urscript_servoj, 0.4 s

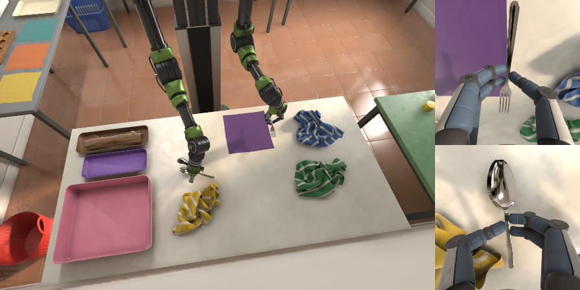R joints -17 30 42 -35 -51 -125, 635 -108 32, -10 -8 -99, -92 39 6, 2, tips 0 -10 129, 12 9 130, -12 9 130. L joints 12 -10 102 -36 -78 -104, 409 348 76, 4 -4 -100, 12 99 -4, 3, tips 0 10 144, 12 -10 146, -12 -9 146. Torso joints 765. Base. Camera 994 -20 1057, -44 4 -90, 13 99 -1
servoj([-0.3012, 0.5240, 0.7316, -0.6183, -0.8934, -2.1772]) # right
rq_move(250) # right
set_thumb([0.000, -0.010, 0.129]) # right
set_index([0.012, 0.009, 0.130]) # right
set_middle([-0.012, 0.009, 0.130]) # right
servoj([0.2106, -0.1753, 1.7722, -0.6225, -1.3546, -1.8209]) # left
rq_move(249) # left
set_thumb([0.000, 0.010, 0.144]) # left
set_index([0.012, -0.010, 0.146]) # left
set_middle([-0.012, -0.009, 0.146]) # left
set_torso([0.765])
set_base([0.000, 0.000, 0.0000])

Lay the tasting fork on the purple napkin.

servoj([-0.2955, 0.4698, 0.8417, -0.5882, -0.9310, -2.2355]) # right
rq_move(255) # right
set_thumb([0.000, -0.008, 0.127]) # right
set_index([0.012, 0.007, 0.129]) # right
set_middle([-0.012, 0.006, 0.129]) # right
servoj([0.0854, -0.2167, 1.8051, -0.5847, -1.2865, -1.9056]) # left
rq_move(255) # left
set_thumb([0.000, 0.006, 0.142]) # left
set_index([0.012, -0.005, 0.144]) # left
set_middle([-0.012, -0.004, 0.144]) # left
set_base([0.000, 0.000, 0.0001])
